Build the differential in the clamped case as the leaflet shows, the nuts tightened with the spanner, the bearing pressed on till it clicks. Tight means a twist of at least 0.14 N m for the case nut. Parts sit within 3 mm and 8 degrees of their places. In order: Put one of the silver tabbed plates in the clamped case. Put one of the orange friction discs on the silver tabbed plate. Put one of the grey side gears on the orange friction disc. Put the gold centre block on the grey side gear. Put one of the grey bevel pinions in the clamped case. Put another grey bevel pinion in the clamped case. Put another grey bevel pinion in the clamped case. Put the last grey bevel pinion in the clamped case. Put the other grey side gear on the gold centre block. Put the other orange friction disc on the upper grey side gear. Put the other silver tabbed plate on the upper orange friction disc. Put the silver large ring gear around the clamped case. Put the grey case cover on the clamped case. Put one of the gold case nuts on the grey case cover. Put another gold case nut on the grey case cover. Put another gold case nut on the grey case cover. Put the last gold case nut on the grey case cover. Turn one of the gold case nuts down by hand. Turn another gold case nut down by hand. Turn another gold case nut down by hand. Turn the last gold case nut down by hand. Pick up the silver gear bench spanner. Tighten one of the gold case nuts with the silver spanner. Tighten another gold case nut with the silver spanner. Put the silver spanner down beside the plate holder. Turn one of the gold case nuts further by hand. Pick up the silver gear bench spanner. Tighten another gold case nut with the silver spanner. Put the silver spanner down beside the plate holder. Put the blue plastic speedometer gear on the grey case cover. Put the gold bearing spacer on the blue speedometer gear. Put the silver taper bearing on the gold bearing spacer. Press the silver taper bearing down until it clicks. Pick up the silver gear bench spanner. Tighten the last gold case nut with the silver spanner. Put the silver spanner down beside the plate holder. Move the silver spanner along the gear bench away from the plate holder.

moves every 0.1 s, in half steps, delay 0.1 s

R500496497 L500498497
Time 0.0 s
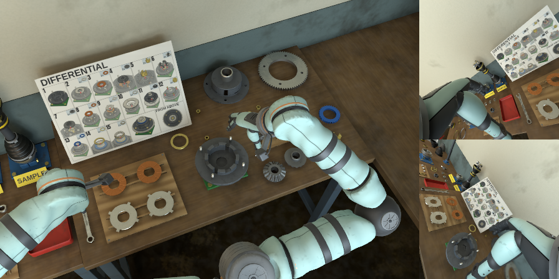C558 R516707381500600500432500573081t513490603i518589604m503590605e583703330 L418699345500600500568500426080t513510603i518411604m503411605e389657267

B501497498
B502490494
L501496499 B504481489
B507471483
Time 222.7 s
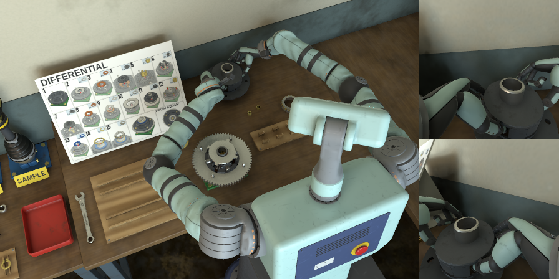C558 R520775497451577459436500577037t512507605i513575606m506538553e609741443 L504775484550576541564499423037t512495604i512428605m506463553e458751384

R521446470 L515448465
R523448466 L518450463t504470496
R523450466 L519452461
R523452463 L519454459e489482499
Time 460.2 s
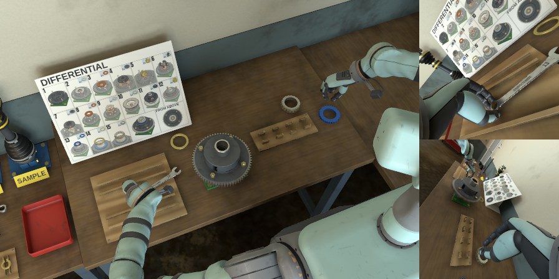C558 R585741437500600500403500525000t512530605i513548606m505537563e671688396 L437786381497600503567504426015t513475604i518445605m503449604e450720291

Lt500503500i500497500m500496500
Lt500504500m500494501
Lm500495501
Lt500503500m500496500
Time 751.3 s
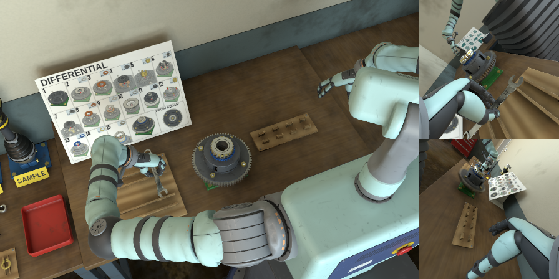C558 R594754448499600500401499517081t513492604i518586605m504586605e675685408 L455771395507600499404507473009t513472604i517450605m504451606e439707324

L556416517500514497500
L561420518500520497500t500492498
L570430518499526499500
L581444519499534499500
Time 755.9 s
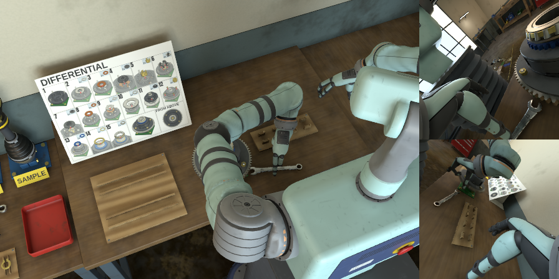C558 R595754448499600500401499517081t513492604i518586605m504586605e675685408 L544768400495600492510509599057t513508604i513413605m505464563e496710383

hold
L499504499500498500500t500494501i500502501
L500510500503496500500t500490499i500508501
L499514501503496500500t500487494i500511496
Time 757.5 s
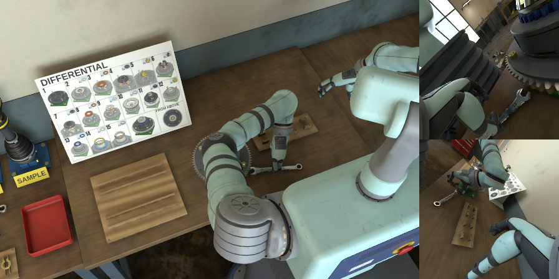C558 R595754448499600500401499517081t513492604i518586605m504586605e675685408 L544781403495600496499504600016t514481591i514442591m505464563e501718379

L500514503501496501500t500499500i500501500
L499514501501494501500t501499500i500499500
L500512500503496500500i500499500
Lt500499500
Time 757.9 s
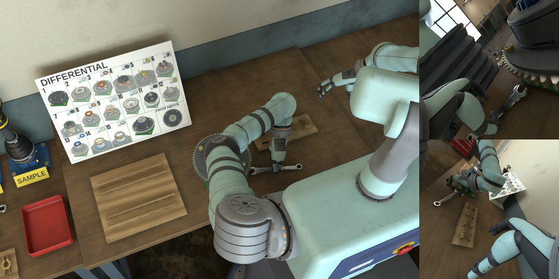C558 R595754448499600500401499517081t513492604i518586605m504586605e675685408 L544785404495600496495503600013t514480590i514443591m505464562e503720378

L499500499
hold
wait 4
L497496497
L496496496
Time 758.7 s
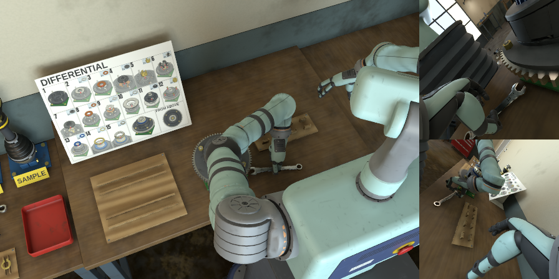C558 R595754448499600500401499517081t513492604i518586605m504586605e675685408 L544786404495600497495503600013t514479590i514442591m505464562e503720378

hold
hold
hold
L500506497
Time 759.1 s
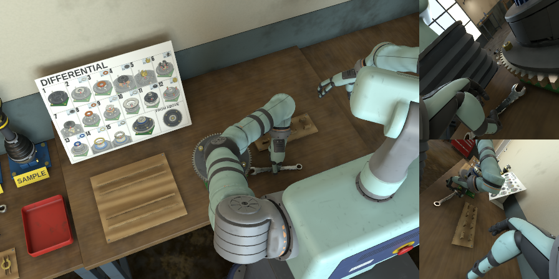C558 R595754448499600500401499517081t513492604i518586605m504586605e675685408 L544785404495600497495503600013t514479590i514442591m505464562e502720378

L500518497
L500522497
L500522497
L500520497
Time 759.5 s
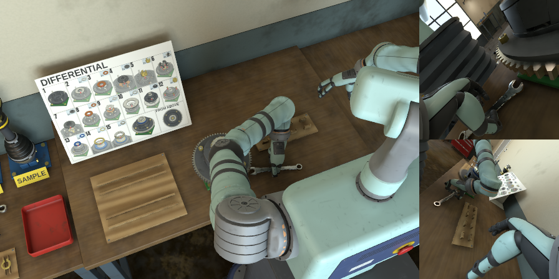C558 R595754448499600500401499517081t513492604i518586605m504586605e675685408 L544790404495600497495503600013t514479590i514442591m505464562e506722376

L500516497
hold
L497500497
hold
hold
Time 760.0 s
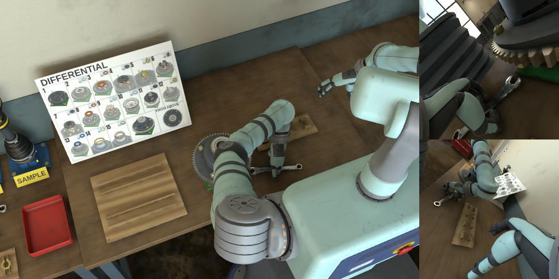C558 R595754448499600500401499517081t513492604i518586605m504586605e675685408 L544793404495600497495503600013t514479590i514442591m505464562e507723376

Lt500498501i500502501m501500500
Lt500496500i500505500
hold
Lt501496500i501505500
Li501505500
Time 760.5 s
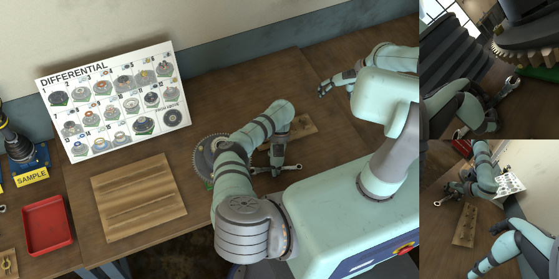C558 R595754448499600500401499517081t513492604i518586605m504586605e675685408 L544793404495600497495503600007t514475590i515447591m506464562e507723376

hold
Lt500498501i500505501
Lt500502500i499500500
Lt500499499i500502499m500500499
Lm500500497
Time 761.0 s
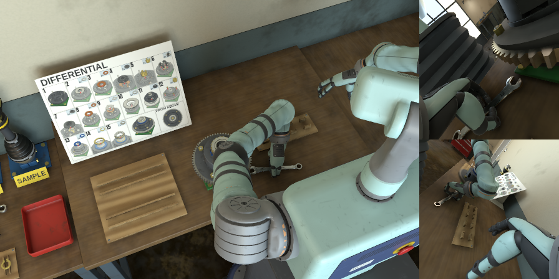C558 R595754448499600500401499517081t513492604i518586605m504586605e675685408 L544793404495600497495503600004t514474590i515451591m506464562e507723376

Lt500497499i500503499
Lm500500497
Lt501497499i501503499m500500497
hold
Lm500500497
hold
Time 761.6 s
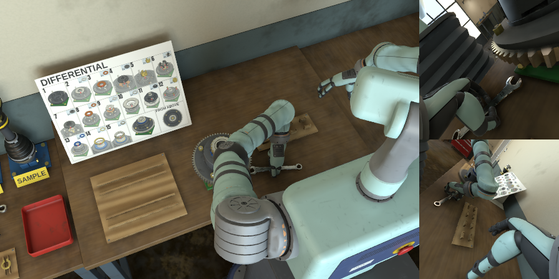C558 R595754448499600500401499517081t513492604i518586605m504586605e675685408 L544793404495600497495503600003t515473589i516451591m506464557e507723376

L499492499
L499484499t500497500i500504499m500499498
L500480497
L500482497
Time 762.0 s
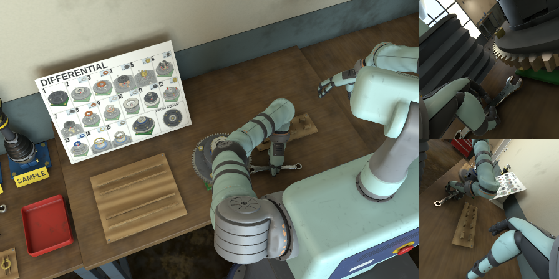C558 R595754448499600500401499517081t513492604i518586605m504586605e675685408 L544791404495600497495503600003t515474590i515452591m506463554e506722376

L497488497t500495498
hold
hold
L500496497
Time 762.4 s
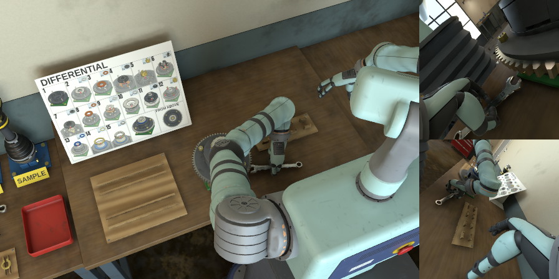C558 R595754448499600500401499517081t513492604i518586605m504586605e675685408 L544789404495600497495503600003t515473590i515452592m506463554e505722377

hold
hold
L498492504500504500500
L495486512500506500500
L491484514500506500500
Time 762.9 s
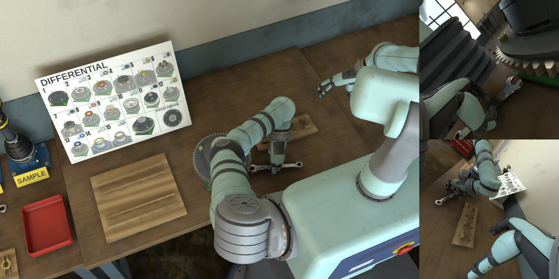C558 R595754448499600500401499517081t513492604i518586605m504586605e675685408 L544789405495600497496503600003t515473590i515452592m506463554e506721378

L488484513501506499500
L481488509
L476492503500502500500
L475498499
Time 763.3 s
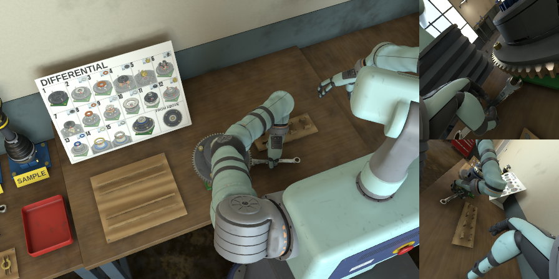C558 R595754448499600500401499517081t513492604i518586605m504586605e675685408 L541786408495600497500503600003t515473590i515452592m506463554e504719378

L479500497
L486504496
L493508498
L497510497
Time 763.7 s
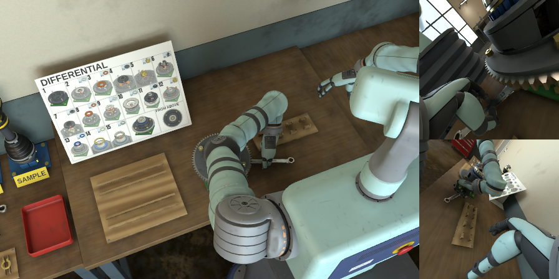C558 R595754448499600500401499517081t513492604i518586605m504586605e675685408 L537788408495600497500503600003t515473590i515452592m506463554e503720378

L500508497
L500508497
L497508497
hold
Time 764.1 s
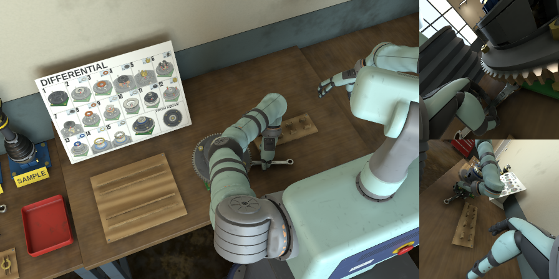C558 R595754448499600500401499517081t513492604i518586605m504586605e675685408 L537790408495600497500503600003t515473590i515452592m506463554e505721377

hold
hold
Lt500498499i500502499
Lt501500500i500501500
Lt500501500i500499500
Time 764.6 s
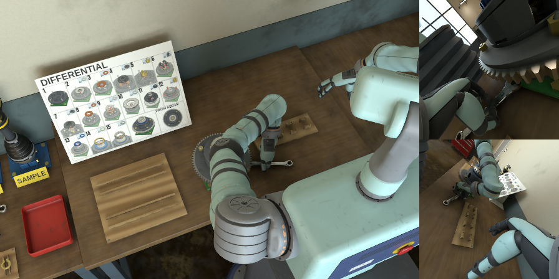C558 R595754448499600500401499517081t513492604i518586605m504586605e675685408 L537791408495600497500503600003t515473590i515452592m506463554e505721377

Lt500502500i500498500
Lt500503500i500497500
Li499496500
Lt499508501i499490500m500501504
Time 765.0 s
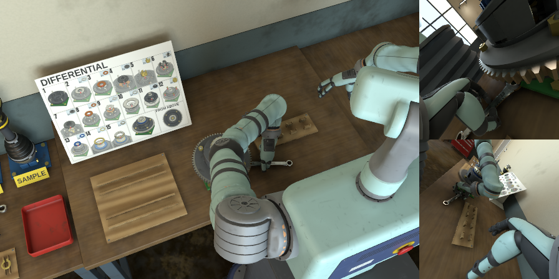C558 R595754448499600500401499517081t513492604i518586605m504586605e675685408 L537791408495600497500503600007t515476590i515449592m506463554e505721377

L500498497t499506500i499491500m500500505
Lm500500505
Lm500500505
hold
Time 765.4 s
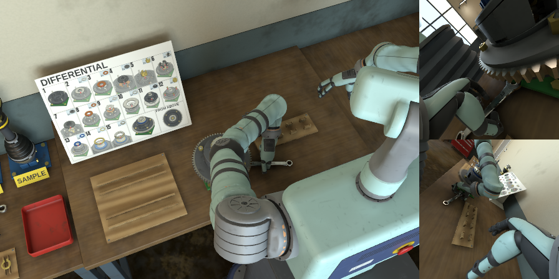C558 R595754448499600500401499517081t513492604i518586605m504586605e675685408 L537791408495600497500503600018t514482591i514440592m506463559e505721377

hold
hold
hold
L499488499
L499480499
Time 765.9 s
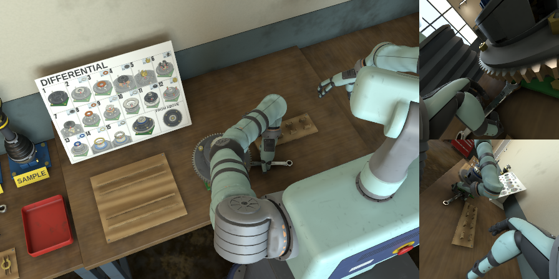C558 R595754448499600500401499517081t513492604i518586605m504586605e675685408 L537791408495600497500503600018t514482590i514440592m506463562e505721377

L500472497497498500500
L500468497496498501500
L500472500496498501500
L500478500494498500500
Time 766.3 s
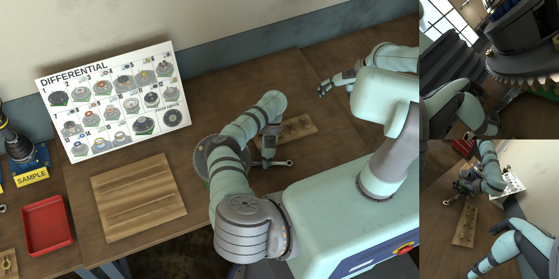C558 R595754448499600500401499517081t513492604i518586605m504586605e675685408 L537785408494600495499505600018t514482590i514440592m506463562e503718379

hold
hold
L499496496
hold
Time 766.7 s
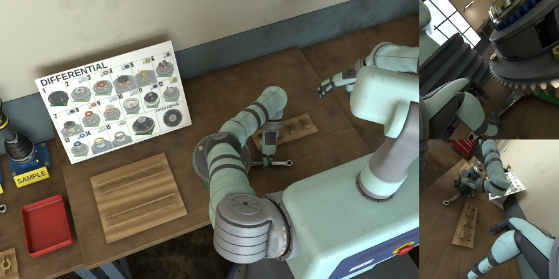C558 R595754448499600500401499517081t513492604i518586605m504586605e675685408 L538783408494600493498507600018t514482590i514440592m506463562e503717380

hold
Li500499500
Lt500502503i499496504m499500504
Lt500509510i500488511m499496519
Lt500519513i502478512m498476537
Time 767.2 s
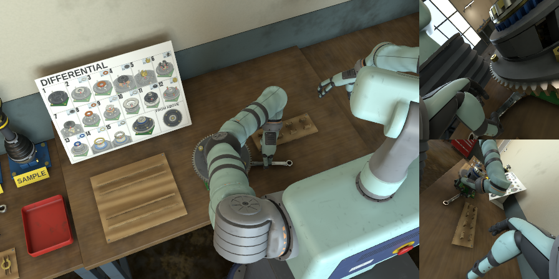C558 R595754448499600500401499517081t513492604i518586605m504586605e675685408 L538783408494600493498507600023t514485595i513434598m505464569e503717380

Lt500523509i503480507m498456536
Lt500518503i504485501m498454522
Lt499510500m501468506
Lt499505499m501485500
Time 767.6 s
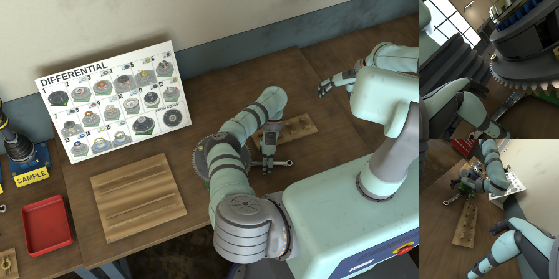C558 R595754448499600500401499517081t513492604i518586605m504586605e675685408 L537783408494600493498507600080t514508604i517411604m503416606e503717380

hold
hold
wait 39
Lt500498501i500502501m500501500
L499498499t500489501i500509501m500507500
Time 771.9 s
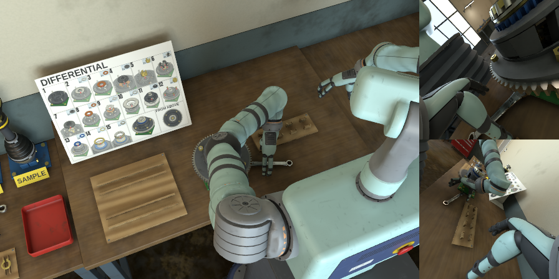C558 R595754448499600500401499517081t513492604i518586605m504586605e675685408 L537783408494600493498507600080t513510603i518411604m504411605e503717380

Lt500483501i500514501m500512500
L500500497i500513500m500512500
L499502496t500489500i500511500m500512500
Lt500488500i500512500m500512500
